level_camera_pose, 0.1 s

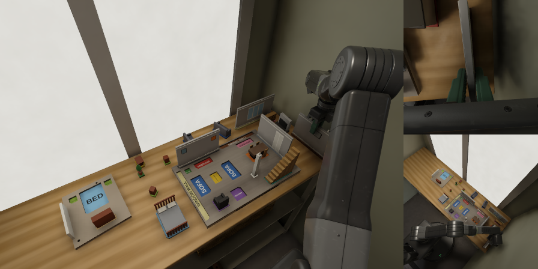R 460 631 663, 0 100 0, 87 0 49, 13. Base. Camera 731, -1 70 71, 100 2 0
R615658416500600500587500549013 B500500500

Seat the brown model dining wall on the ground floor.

R615658416500600500587500549000
